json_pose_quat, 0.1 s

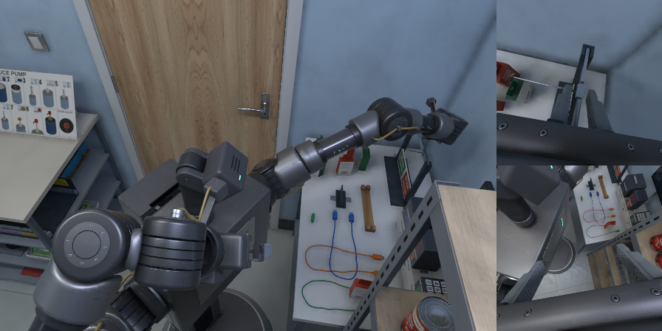R 236 -82 632, -9 54 -83, 84 49 23, 110. L 300 920 248, -34 56 -76, 86 52 0, 23. Base. Camera 446 -288 1160, -43 52 -74, 76 64 0
{"right": {"position": [0.236, -0.082, 0.632], "rotation": [0.176, -0.450, -0.845, -0.228], "gripper": 0.110}, "left": {"position": [0.300, 0.920, 0.248], "rotation": [0.304, -0.462, -0.816, -0.171], "gripper": 0.023}, "base": [0.000, 0.000, 0.000]}

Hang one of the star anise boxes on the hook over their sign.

{"right": {"position": [0.236, -0.083, 0.632]}, "left": {"position": [0.301, 0.914, 0.263], "rotation": [0.303, -0.465, -0.814, -0.173]}}
